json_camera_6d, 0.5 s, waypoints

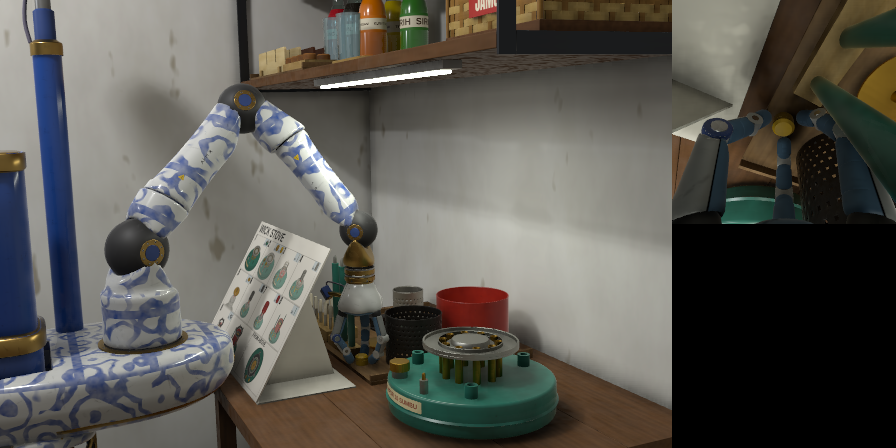R 52 260 1508, 3 99 14, 94 -8 32, 34, tips 0 -25 147, 22 13 147, -22 13 146. Base. Camera 500, -3 -99 -14
{"arm": {"position": [0.052, 0.260, 1.508], "rotation": [-0.330, -0.122, 0.936, 0.943, -0.078, 0.322], "gripper": 0.034, "thumb": [0.000, -0.025, 0.147], "index": [0.022, 0.013, 0.147], "middle": [-0.022, 0.013, 0.146]}, "base": [0.000, 0.000, 0.000]}

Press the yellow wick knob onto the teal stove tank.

{"arm": {"position": [0.052, 0.260, 1.508], "rotation": [-0.331, -0.123, 0.936, 0.943, -0.080, 0.323], "gripper": 0.023, "thumb": [0.000, -0.019, 0.147], "index": [0.018, 0.010, 0.147], "middle": [-0.018, 0.011, 0.146]}, "base": [0.000, 0.000, 0.000]}
